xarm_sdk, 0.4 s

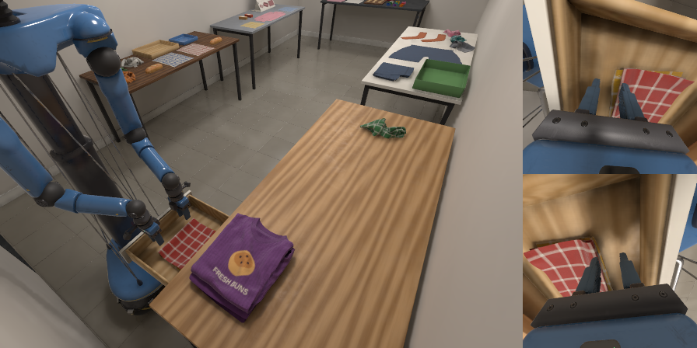R 370 -37 747, 10 4 -99, -100 0 -10, 36. L 371 135 746, 9 -3 -100, 100 0 9, 36. Base. Camera 1181 -335 1798, -42 60 -68, 84 54 -4
right.set_servo_cartesian([370.2, -36.6, 746.6, -174.4, 2.1, -90.1])
right.set_gripper_position(324)
left.set_servo_cartesian([371.2, 135.4, 746.0, 175.0, 2.0, 89.9])
left.set_gripper_position(328)
base.move(0.0, 0.0, 0.0)

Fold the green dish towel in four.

right.set_servo_cartesian([369.1, -36.6, 747.5, -174.9, 2.1, -90.1])
left.set_servo_cartesian([369.8, 135.5, 747.5, 175.0, 2.0, 89.9])
base.move(0.0, -0.1, 0.0)
